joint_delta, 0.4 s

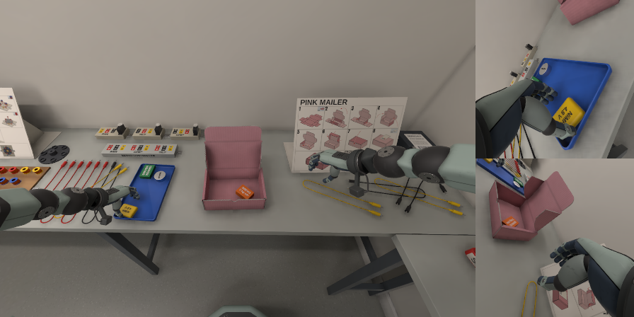R joints 151 46 5 115 0 -7 -68, 506 -250 976, 14 10 -99, 78 61 17, 40, tips 13 13 105, 17 65 105, 3 66 105, -10 66 102. L joints 132 58 1 102 0 -2 -74, 480 385 827, 0 0 -100, -93 36 0, 63, tips 11 0 104, 18 -75 106, 3 -76 106, -10 -76 102. Torso joints 714. Base. Head 0 47. Camera 133 0 1447, 68 0 -73, 0 -100 0

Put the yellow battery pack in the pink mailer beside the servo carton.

R501500500500500500500501t500500500i500500500m500500500r499500500 L452475539479492508523496t501496500i500500500m500500500r500500500 B500500500
